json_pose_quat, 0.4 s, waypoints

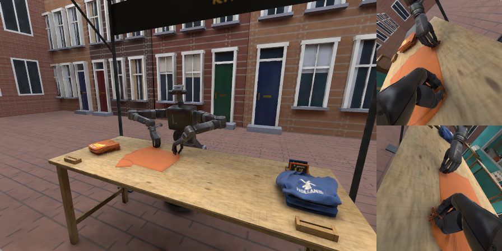R 438 -41 18, 0 0 -100, 49 87 0, 1, tips 17 44 121, 21 60 125, 4 61 124, -12 57 122, -27 59 109. L 498 209 16, 0 0 -100, -4 100 0, 0, tips 17 -46 120, 21 -61 125, 4 -61 125, -12 -58 121, -28 -60 109. Base. Camera 1650 849 545, -88 -42 -22, -43 90 0
{"right": {"position": [0.438, -0.041, 0.018], "rotation": [0.001, -0.253, -0.968, -0.001], "gripper": 0.001, "thumb": [0.017, 0.044, 0.121], "index": [0.021, 0.060, 0.125], "middle": [0.004, 0.061, 0.124], "ring": [-0.012, 0.057, 0.122], "little": [-0.027, 0.059, 0.109]}, "left": {"position": [0.498, 0.209, 0.016], "rotation": [0.001, -0.021, 1.000, 0.000], "gripper": 0.000, "thumb": [0.017, -0.046, 0.120], "index": [0.021, -0.061, 0.125], "middle": [0.004, -0.061, 0.125], "ring": [-0.012, -0.058, 0.121], "little": [-0.028, -0.060, 0.109]}, "base": [0.000, 0.000, 0.000]}

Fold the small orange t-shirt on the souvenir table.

{"right": {"position": [0.450, -0.038, 0.049], "rotation": [0.004, -0.254, -0.967, 0.004], "gripper": 0.000, "thumb": [0.018, 0.056, 0.116], "index": [0.020, 0.049, 0.121], "middle": [0.004, 0.057, 0.123], "ring": [-0.012, 0.056, 0.122], "little": [-0.027, 0.058, 0.109]}, "left": {"position": [0.504, 0.204, 0.036], "rotation": [-0.002, -0.020, 1.000, 0.004], "thumb": [0.018, -0.056, 0.116], "index": [0.020, -0.050, 0.122], "middle": [0.004, -0.057, 0.123], "little": [-0.027, -0.059, 0.109]}}
